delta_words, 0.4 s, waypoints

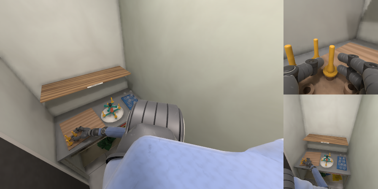R -687 918 511, -97 23 6, 7 0 100, 30, tips 0 -27 176, 15 25 178, -15 26 178. Base. Head -77 38. Camera 1760, 0 62 79, 100 0 0

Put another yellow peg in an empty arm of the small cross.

R down 1 close 9t500504500i500496500m500496500 B500500500 E500500
